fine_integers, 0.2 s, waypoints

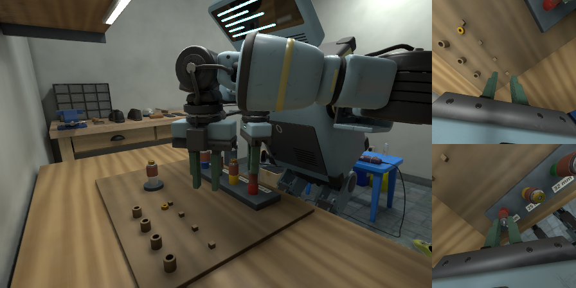R 401 138 103, 1 -2 -100, -46 -89 1, 17. L 575 189 128, 0 0 -100, -61 79 0, 28. Base. Camera 780 526 308, -55 -80 -25, -82 57 -3
40098,13806,10327,30391,-7454,255,1682,57520,18898,12755,10147,-29722,36,2757,0,0,0

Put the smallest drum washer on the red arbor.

40099,13805,10347,30391,-7456,253,2782,57521,18895,12756,10147,-29723,36,2757,-2,-1,0
